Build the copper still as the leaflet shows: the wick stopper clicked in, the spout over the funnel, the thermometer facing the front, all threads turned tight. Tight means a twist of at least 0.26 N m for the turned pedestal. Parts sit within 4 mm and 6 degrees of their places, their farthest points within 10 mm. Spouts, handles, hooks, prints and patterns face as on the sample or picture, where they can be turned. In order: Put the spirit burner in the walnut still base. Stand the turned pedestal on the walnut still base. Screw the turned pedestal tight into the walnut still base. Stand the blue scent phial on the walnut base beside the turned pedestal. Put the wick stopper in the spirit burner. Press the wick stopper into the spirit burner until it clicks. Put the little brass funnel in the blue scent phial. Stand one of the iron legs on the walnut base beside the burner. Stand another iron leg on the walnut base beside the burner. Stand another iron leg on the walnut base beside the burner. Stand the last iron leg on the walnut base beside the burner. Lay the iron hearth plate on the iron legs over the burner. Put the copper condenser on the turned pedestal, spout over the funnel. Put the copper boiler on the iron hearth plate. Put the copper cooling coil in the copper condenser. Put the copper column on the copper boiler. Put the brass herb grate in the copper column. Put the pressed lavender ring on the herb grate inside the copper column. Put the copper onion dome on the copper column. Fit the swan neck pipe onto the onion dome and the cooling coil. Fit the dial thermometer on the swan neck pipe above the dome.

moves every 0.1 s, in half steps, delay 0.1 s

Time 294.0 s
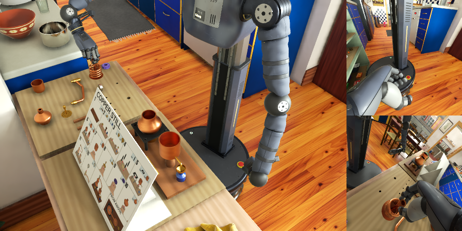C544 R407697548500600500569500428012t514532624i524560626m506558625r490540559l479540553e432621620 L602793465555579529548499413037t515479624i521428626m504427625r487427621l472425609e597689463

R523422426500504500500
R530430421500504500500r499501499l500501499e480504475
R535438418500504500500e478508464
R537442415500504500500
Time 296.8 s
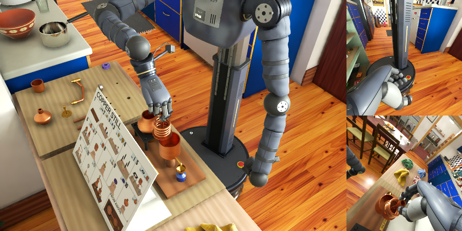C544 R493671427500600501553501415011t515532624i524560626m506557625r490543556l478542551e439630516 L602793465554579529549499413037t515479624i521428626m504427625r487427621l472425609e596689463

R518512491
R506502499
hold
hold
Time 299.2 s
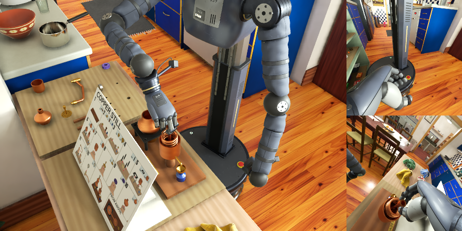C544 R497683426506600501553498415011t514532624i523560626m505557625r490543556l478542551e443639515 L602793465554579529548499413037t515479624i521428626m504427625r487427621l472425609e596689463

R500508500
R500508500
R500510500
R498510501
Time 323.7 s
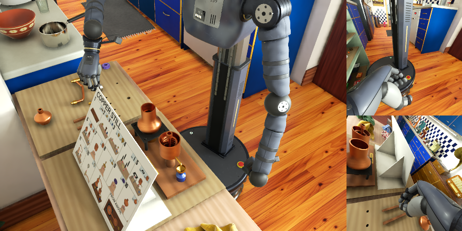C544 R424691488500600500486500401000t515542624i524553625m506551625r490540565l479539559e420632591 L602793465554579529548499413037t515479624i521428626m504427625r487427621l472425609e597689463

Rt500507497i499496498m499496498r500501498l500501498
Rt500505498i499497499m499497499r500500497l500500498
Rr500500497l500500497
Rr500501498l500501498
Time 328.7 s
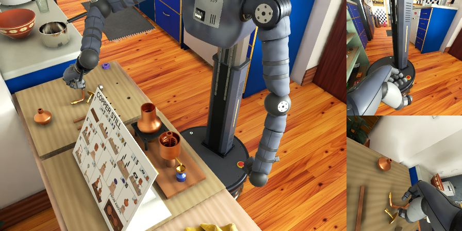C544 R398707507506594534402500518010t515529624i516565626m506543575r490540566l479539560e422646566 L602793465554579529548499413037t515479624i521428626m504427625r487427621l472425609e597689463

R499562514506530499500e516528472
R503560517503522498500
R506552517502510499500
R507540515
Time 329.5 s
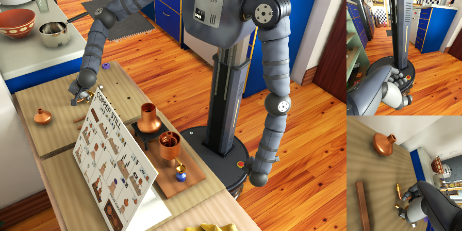C544 R399726512516592536408500540010t515529624i516565626m506543575r490540566l479539560e426654560 L602793465554579529548499413037t515479624i521428626m504427625r487427621l472425609e597689463

hold
R502508503
R504516507
R505522509498500501500
R505522509
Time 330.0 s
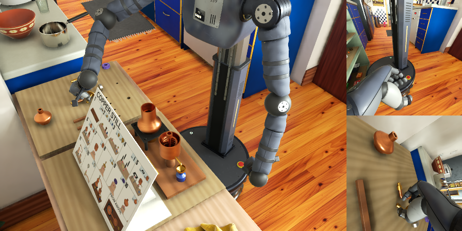C544 R400728513516592536408500540010t515529624i516565626m506543575r490540566l479539560e427655561 L602793465554579529548499413037t515479624i521428626m504427625r487427621l472425609e597689463

R503520510
R502518508
hold
hold
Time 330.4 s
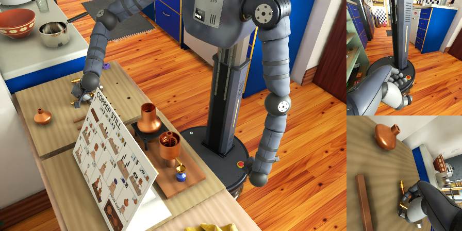C544 R401732515515592536408500540010t515529624i516565626m506543575r490540566l479539560e428657562 L602793465554579529548499413037t515479624i521428626m504427625r487427621l472425609e597689463

hold
Rt500505500i500494500
hold
Ri501492499
Rt500504500i501491499
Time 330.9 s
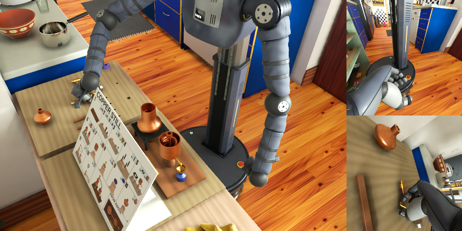C544 R401732515515592536408500540005t515533624i515562626m506543575r490540566l479539560e428657562 L602793465554579529548499413037t515479624i521428626m504427625r487427621l472425609e597689463

Rt500504500i501492499
Rt500504500i501493499
Rt500503499m500500499l500500499
Rt500505498i501492497m500500497r500500498l500500497
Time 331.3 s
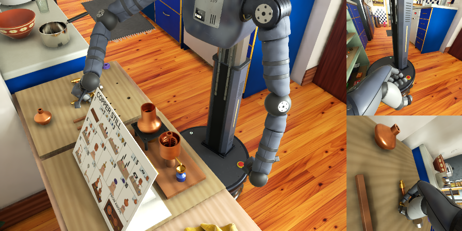C544 R401732515515592536408500540001t515535625i516558627m506543575r490540566l479539560e428657562 L602793465554579529548499413037t515479624i521428626m504427625r487427621l472425609e597689463

Rr500500497l501500497
Rt501508498i502491497m500500497r500500497
Ri501492498m500500497r500500497l501501498
Rm500500497r500500497l500500498
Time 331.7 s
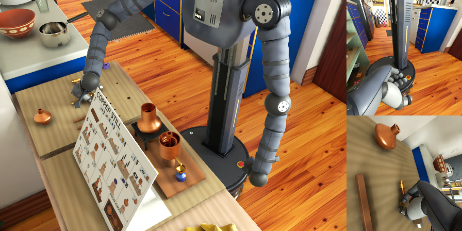C544 R401732515515592536408500540000t515535624i516557626m506544571r490540563l479539557e428657562 L602793465554579529548499413037t515479624i521428626m504427625r487427621l472425609e597689463

hold
Rt501507498m500500497r500501498l500501498
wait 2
R500498500r499501499
R500492500
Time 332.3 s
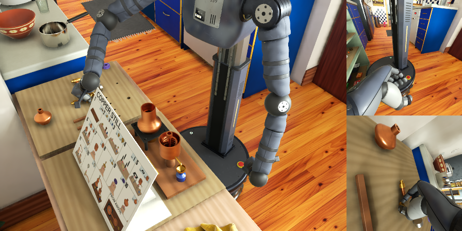C544 R401732515515592536408500540000t515535624i516557626m506544567r491541560l479541554e428657562 L602793465554579529548499413037t515479624i521428626m504427625r487427621l472425609e597689463

R501486502t501506498i501493498
R502482503i501494498r500501500
R501478506m500500501r500500501l500500501
R502476508
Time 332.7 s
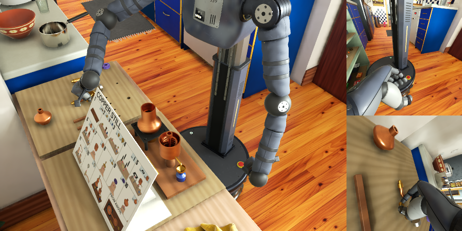C544 R401730515515592536408500539001t515534624i516556626m506544567r490541559l479541554e427656563 L602793465554579529548499413037t515479624i521428626m504427625r487427621l472425609e597689463

R503476510
R504476511
R504474511
R504474511e490482515
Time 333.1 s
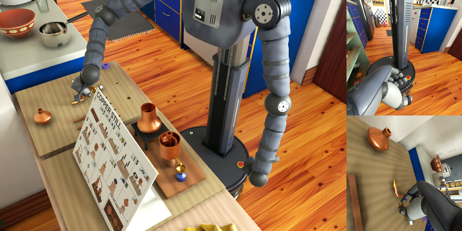C544 R402725517515592535408500539001t515534624i516556626m506544568r490541560l478541554e426654566 L602793465555579529548499413037t515479624i521428626m504427625r487427621l472425609e597689463

R504474511
R504478511
R504488507t501507498
Rt501508498i501493498
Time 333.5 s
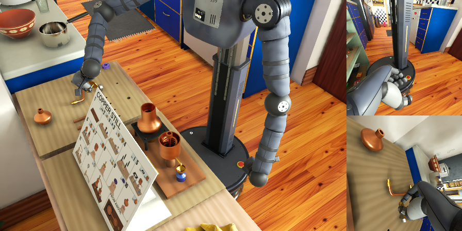C544 R403719520515592535408500539001t515534624i516556626m506544568r490541560l478541554e424651570 L602793465555579529548499413037t515479624i521428626m504427625r487427621l472425609e597689463

Rm500500499r500501499
R500500500l501500499
R500496500t501509498i501492498
R503478501498498497500i502491497m500500499r500500499l500500499
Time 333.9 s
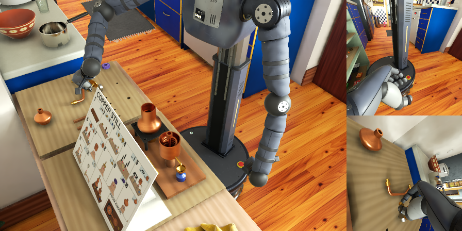C544 R403719520515592535408500540000t515535624i516556626m506544567r490542560l478541554e424651570 L602793465554579529548499413037t515479624i521428626m504427625r487427621l472425609e597689463

R508460502493496492500m500501498r500500498l500500499
R520448502486490485500t502509497
R531444500479486477500i501492497r500501499
R537446496477486477500
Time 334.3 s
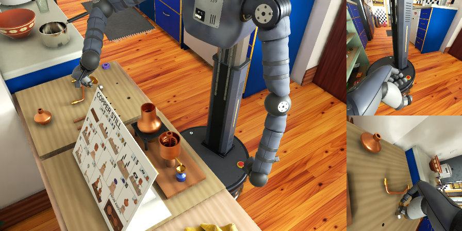C544 R405711520520593531407508536001t515535625i517556626m506545565r490542558l478541553e422647575 L602793465555579529548499413037t515479624i521428626m504427625r487427621l472425609e597689463

R540452492477486477500
R539456488475486478500
R539460484474486476500
R538462482474486476500
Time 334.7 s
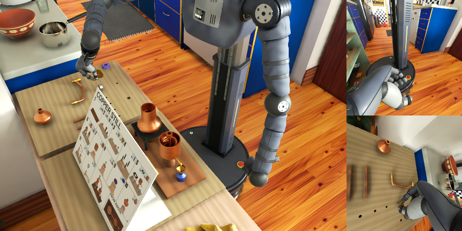C544 R414701518533593517407529522001t516535624i516556626m506545565r490542558l478541553e422642585 L602793465555579529548499413037t515479624i521428626m504427625r487427621l472425609e597689463

R535464481473486479500e501478532
R534466479474486480500
R533468478474486480500
R534470475472484480500
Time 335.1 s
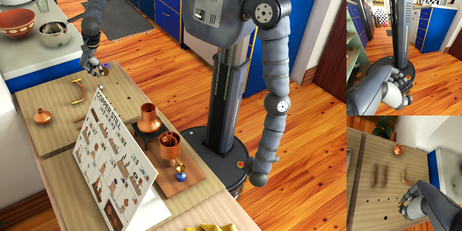C544 R423693513546589503411546505001t516535624i516556626m506545565r490542558l478541553e422638592 L602793465554579529549499413037t515479624i521428626m504427625r487427621l472425609e597689463

R534470475470484481500t501508498
R533470473471486483500t501506499i500494499m500499501r500500501
R530472473471486483500i500494498r500499501l500500501
R531474470471486483500m500499502r500499502
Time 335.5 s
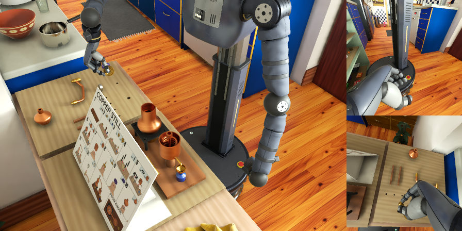C544 R431686507558581491419557484001t516535625i516557626m506545565r490542558l478541553e423637597 L602793465554579529548499413037t515479624i521428626m504427625r487427621l472425609e597689463

R533474469470486485500i501494498
R534476468470486485500t502507498l501500501
R533476466470486485500m500500501
R532476464468486486500
